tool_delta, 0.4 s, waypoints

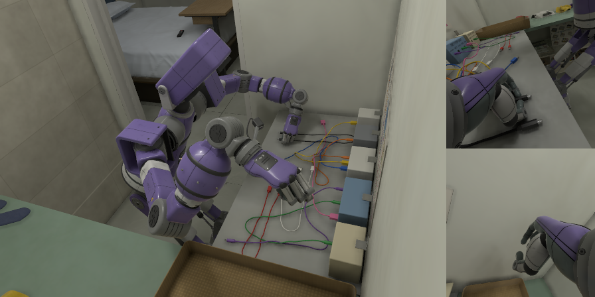R 84 568 504, 40 89 -23, 55 -43 -72, 10, tips 17 29 107, 18 65 108, 7 43 74, -10 41 66. L 134 1021 1284, -33 94 7, 20 0 98, 1, tips 18 -35 105, 19 -57 106, 6 -44 72, -10 -41 64. Base. Camera 1015, -9 62 78, 99 15 0

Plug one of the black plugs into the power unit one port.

R501500500500500500501t500499500i500501500m500500500r500500499 L506500484500500500499t501495499i501507498m500500495r500500495 B500500500
